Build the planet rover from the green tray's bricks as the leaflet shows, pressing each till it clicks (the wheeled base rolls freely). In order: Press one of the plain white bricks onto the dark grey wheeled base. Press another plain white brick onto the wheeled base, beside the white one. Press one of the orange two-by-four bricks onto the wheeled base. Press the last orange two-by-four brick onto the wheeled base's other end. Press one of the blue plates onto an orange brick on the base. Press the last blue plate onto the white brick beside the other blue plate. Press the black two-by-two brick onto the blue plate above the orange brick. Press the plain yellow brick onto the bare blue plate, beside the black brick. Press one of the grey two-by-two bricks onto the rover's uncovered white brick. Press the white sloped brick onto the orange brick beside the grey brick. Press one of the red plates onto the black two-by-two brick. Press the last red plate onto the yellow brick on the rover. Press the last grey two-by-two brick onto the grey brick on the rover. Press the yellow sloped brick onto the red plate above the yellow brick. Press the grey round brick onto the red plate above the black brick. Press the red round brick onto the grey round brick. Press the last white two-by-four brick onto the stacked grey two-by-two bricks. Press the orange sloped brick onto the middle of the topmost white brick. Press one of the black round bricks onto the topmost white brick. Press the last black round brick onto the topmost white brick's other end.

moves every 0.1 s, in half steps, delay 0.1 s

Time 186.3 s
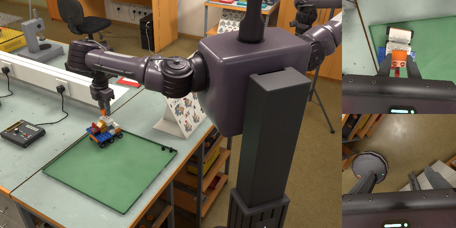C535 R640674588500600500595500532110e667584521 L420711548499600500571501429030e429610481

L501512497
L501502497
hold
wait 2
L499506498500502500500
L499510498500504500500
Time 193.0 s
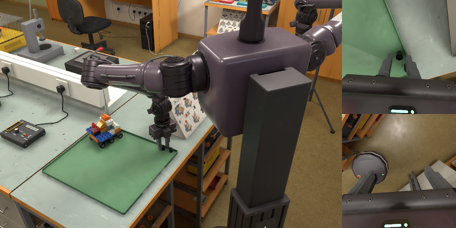C535 R640674588500600500595500532110e667584521 L484742523499600500586501552028e433630489

hold
hold
hold
L497478499
L489458501502498499500
L465446511502492499500
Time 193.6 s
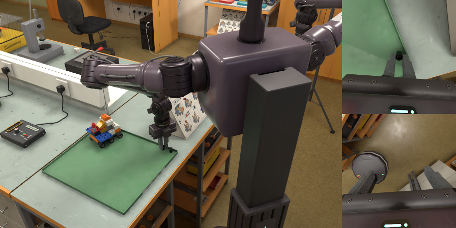C535 R640674588500600500595500532110e667584521 L484740523499600500586501552014e432629489

L440442520500486500500
L424442524498482501500
L417448527498480501500
L416450530500480500500
L416452530500482500500
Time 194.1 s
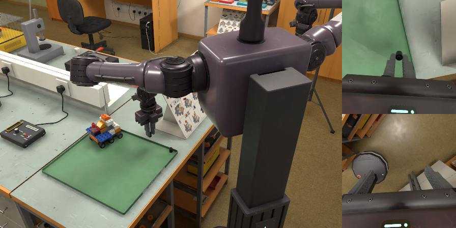C535 R640674588500600500595500532110e667584521 L468725529500600500578500563014e427621478

L416452530500482500500e494476480
L416454528500480500500e500476491
L414456529500480500500
L414460529500480500500
L414462529501480502500
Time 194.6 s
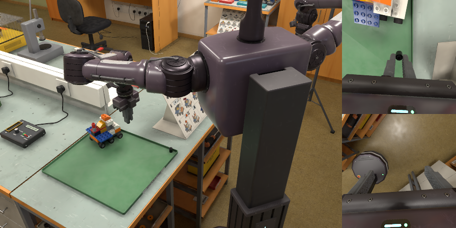C535 R640674588500600500595500532110e667584521 L442711539500600500563500578014e426615472

L420470528501482502500
L441490522500486500500
L464508512500490500500
L482512505
L496506500
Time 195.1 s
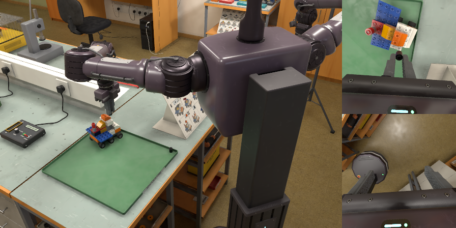C535 R640674588500600500595500532110e667584521 L426707545501600500552500585014e426614475

L501502497501500502500
hold
hold
hold
hold
hold
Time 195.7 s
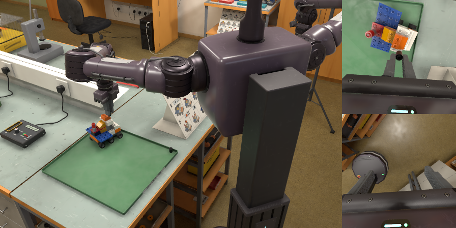C535 R640674588500600500595500532110e667584521 L426708545500600500552500585014e426615475

L501498497
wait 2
L503504496
L504510495
L503516496
L501522497
L499518498
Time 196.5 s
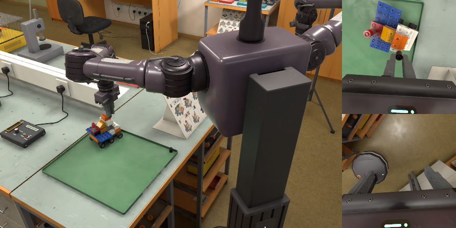C535 R640674588500600500595500532110e667584521 L426711545500600500552500585014e427615475

L500508500
L501504497
L501504497
L501504497
L501506497
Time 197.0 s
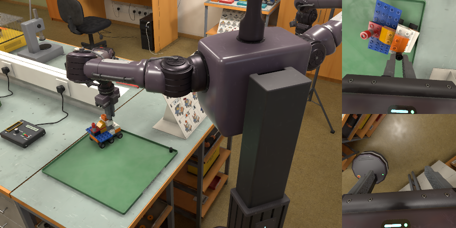C535 R640674588500600500595500532110e667584521 L426714545500600500552500585014e427617476

hold
hold
L499502498
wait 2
L498504496
L498506496
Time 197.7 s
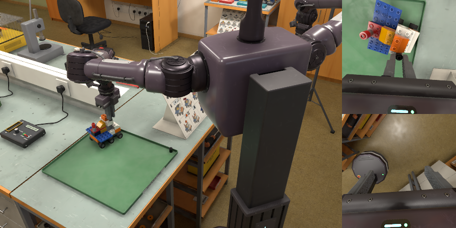C535 R640674588500600500595500532110e667584521 L426714545500600500552500585014e427617476

L498506496
hold
hold
L499502498
L499498498500500500510
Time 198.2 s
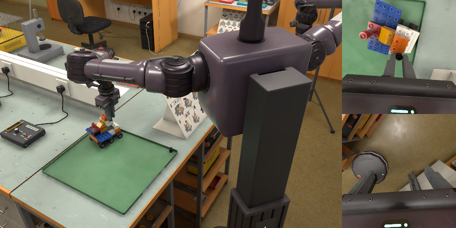C535 R640674588500600500595500532110e667584521 L426715545500600500552500585014e427617476

L499498498500500500509
hold
hold
L502498499
hold
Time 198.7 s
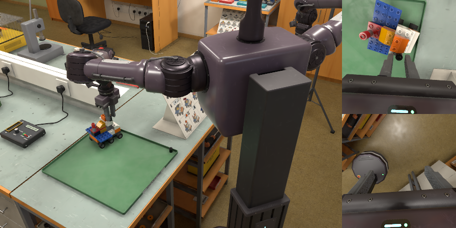C535 R640674588500600500595500532110e667584521 L426715545500600500552500585023e427617476

hold
hold
L501478497
L504458495500500500505
L527460486500506500500
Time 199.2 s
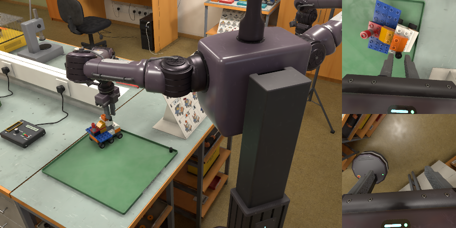C535 R640674588500600500595500532110e667584521 L426711545500600500552500585023e427616476

L555476476500512500500
L577500471500516500500e497494490
L586522466500518500500
L589532467500518500500
L591536466500518500500
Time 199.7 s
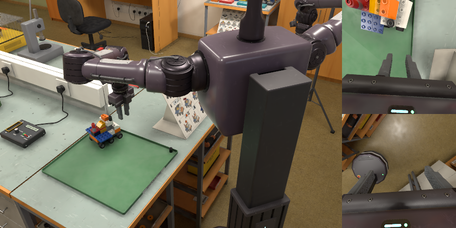C535 R640674588500600500595500532110e667583521 L447711537499600501564500577028e426615472

L589536467500518500500
L586538466499518498500
L586540466499518498500e511514537
L586540466500518500500
L584540467500518500500
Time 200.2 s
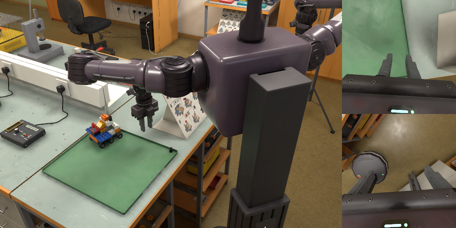C535 R640674588500600500595500532110e667584521 L469721530499600500575500566028e427619477

L584544467499518498500
L579546470502516499500
L568544474502514499500
L546540480500510500500
L523534488500506500500
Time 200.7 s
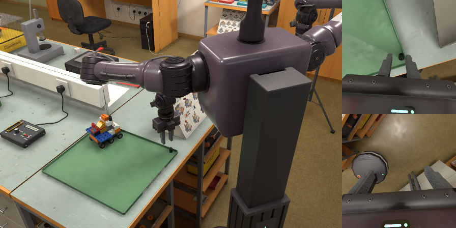C535 R640674588500600500595500532110e667584521 L490734522499600500585500553028e433627490

L508520494
hold
hold
hold
hold
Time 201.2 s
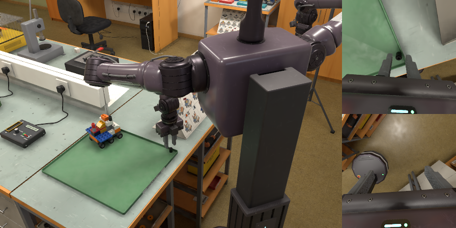C535 R640674588500600500595500532110e667584521 L492737521499600500585500552028e435630493

hold
L498508496
L500518496
L500520496
L499518498
hold
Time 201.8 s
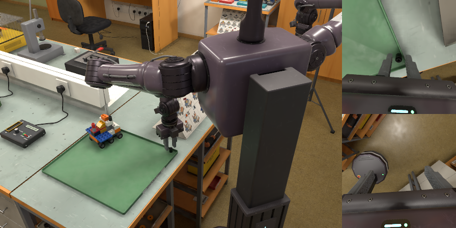C535 R640674588500600500595500532110e667584521 L492741521499600500585500552028e435632493

L498502496
hold
L499500498500500500472
hold
hold
hold
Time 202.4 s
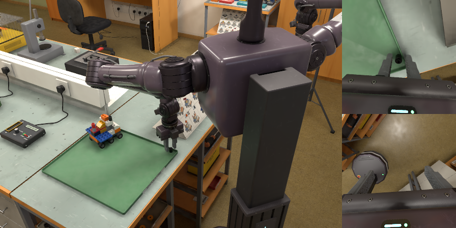C535 R640674588500600500595500532110e667584521 L492742521499600500585501552028e436633493

hold
hold
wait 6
L496500497
hold
hold
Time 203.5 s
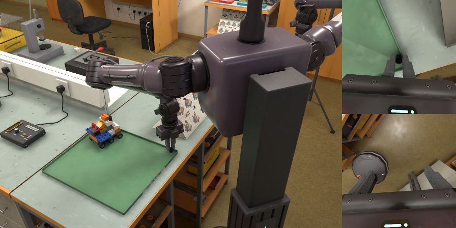C535 R640674588500600500595500532110e667584521 L492742521499600500585501552014e435633493

hold
L496478497e496482500
L493456499
L472442510
L448438521
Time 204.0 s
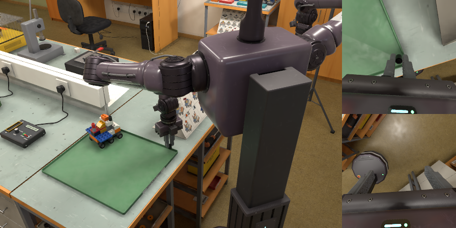C535 R640674588500600500595500532110e667584521 L491735522499600500585500552014e434629492

L432440529
L423446534500502500500
L418452534
L417454535500502500500
L415456536500502500500
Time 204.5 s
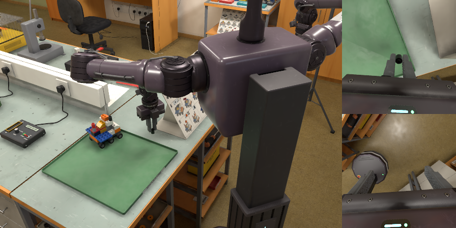C535 R640674588500600500595500532110e667584521 L468719532500600500586500551014e427618478

L416460537500502500500
L415462536e498476492
L415464536
L413466536501502502500
L411470537
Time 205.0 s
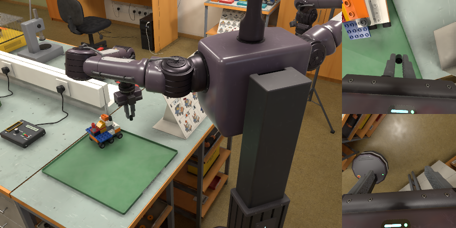C535 R640674588500600500595500532110e667584521 L447710541500600500587500550014e427614475

L412472539500502500500
L412474539
L414482538
L418494534501502502500
L442514523
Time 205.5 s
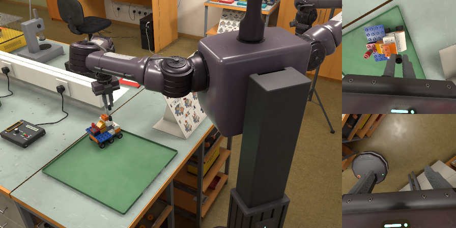C535 R640674588500600500595500532110e667584521 L422704552500600500587500548014e429611481

L470526511
L488522502
L496510497
L501502497
hold
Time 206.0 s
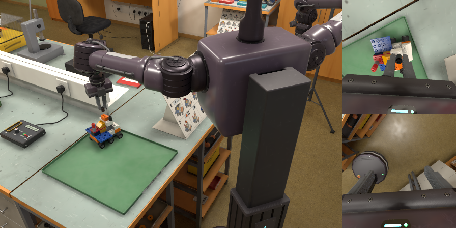C535 R640674588500600500595500532110e667584521 L416708555500600500588500548014e430614486

hold
hold
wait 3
L503498496
hold
hold
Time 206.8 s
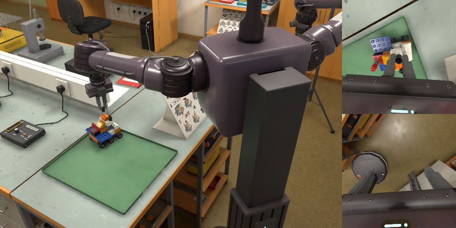C535 R640674588500600500595500532110e667584521 L416708555500600500588500548014e430614486

hold
L499508498
L499518498
L500520496
L502516495
L503510496
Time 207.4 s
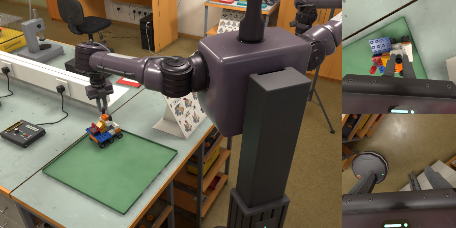C535 R640674588500600500595500532110e667584521 L416711555500600500588500548014e431615487

L503506496
L501504497
L501504497
L501506497
L501508497
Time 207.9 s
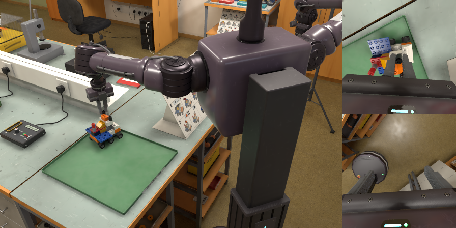C535 R640674588500600500595500532110e667584521 L416714555500600500588500548014e431616487

hold
hold
hold
hold
L500504496
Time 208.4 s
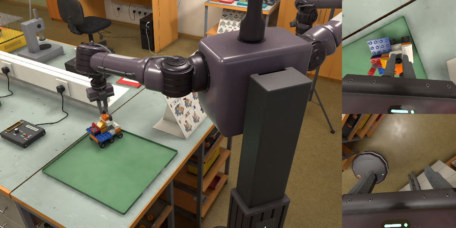C535 R640674588500600500595500532110e667584521 L416714555500600500588500548014e431616487

L500500496
L500496496
L500494496
hold
hold
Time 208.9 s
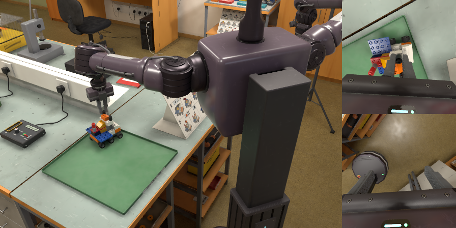C535 R640674588500600500595500532110e667584521 L416713555500600500588500548014e431616487

hold
L501502497
L501504497
L501504497
L501504497
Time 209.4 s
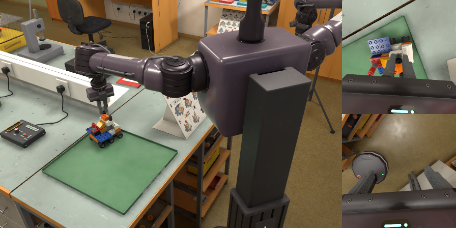C535 R640674588500600500595500532110e667584521 L416714555500600500588500548014e431616487

L501506497
L500508496
hold
hold
L500504496
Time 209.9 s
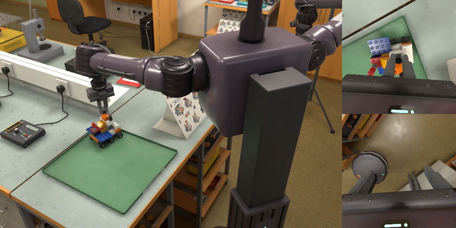C535 R640674588500600500595500532110e667584521 L417714555500600501588500548014e431616487

L500500496
L500496496
L500494496
L501494497
L502496499
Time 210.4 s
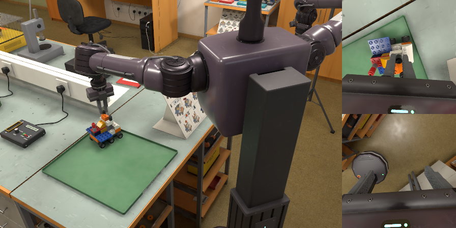C535 R640674588500600500595500532110e667584521 L416713555500600500588500548014e431616487

L502500499
hold
L501502497
L501504497
L501506497
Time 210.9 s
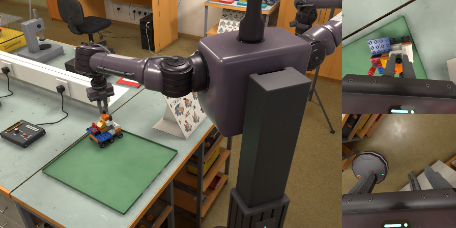C535 R640674588500600500595500532110e667584521 L417713555500600500588500548014e431616487

L501506497
hold
hold
hold
L500506496
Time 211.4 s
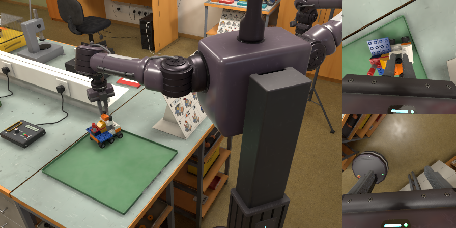C535 R640674588500600500595500532110e667584521 L417714555500600500588500548014e431616487

L499508494
Le502496508
hold
hold
L500504496500500500500
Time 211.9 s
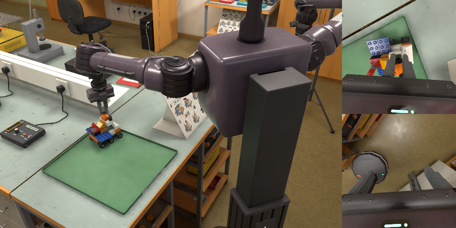C535 R640674588500600500595500532110e667584521 L416715555499600500588500548014e431616488

hold
L501502497
L501500497500500500510
L501498497500500500509
hold
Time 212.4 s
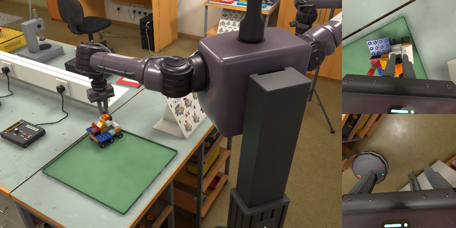C535 R640674588500600500595500532110e667584521 L417715555499600500588500548014e431616488

hold
hold
hold
hold
hold
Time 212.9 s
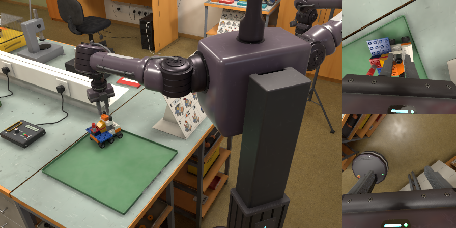C535 R640674588500600500595500532110e667584521 L417715555499600500588500548023e431616487

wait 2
L501480497
L501458497
L506438490
L516428478500500500540
L531438461500500500540
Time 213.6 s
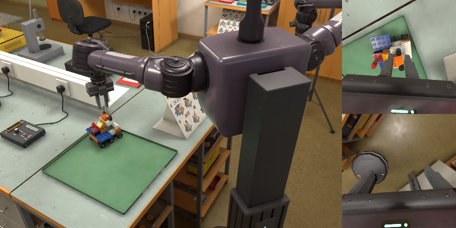C535 R640674588500600500595500532110e667584521 L418704554499600501588500548023e430612485

L546456442500500500540e486476447
L556472430500500500540e486480439
L560484428499500498540e488496443
L557492432499500498540e491508448
L551494437499500498540e495508455
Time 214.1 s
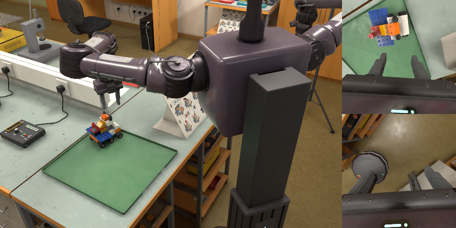C535 R640674588500600500595500532110e667584521 L431695538499600501588500548061e426608468

L539498450499500498540
L527500466500500500528
L515500481
hold
hold
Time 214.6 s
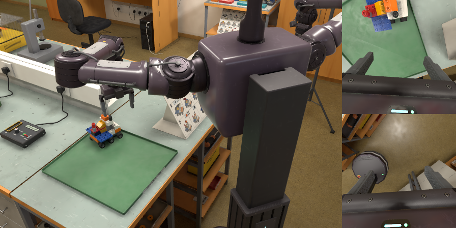C535 R640674588500600500595500532110e667584521 L439695528499600501588500548110e425610458

hold
hold
hold
hold
hold
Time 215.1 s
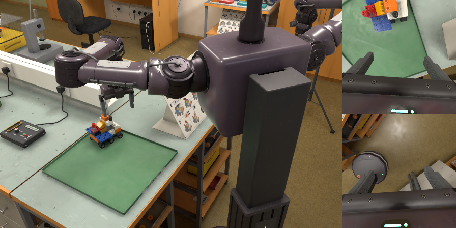C535 R640674588500600500595500532110e667584521 L439695529499600501588500548110e425610458

hold
hold
hold
hold
hold
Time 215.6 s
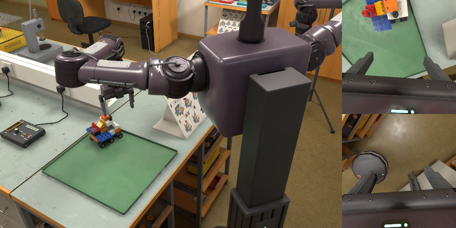C535 R640674588500600500595500532110e667584521 L439695529499600501588500548110e425610458

done
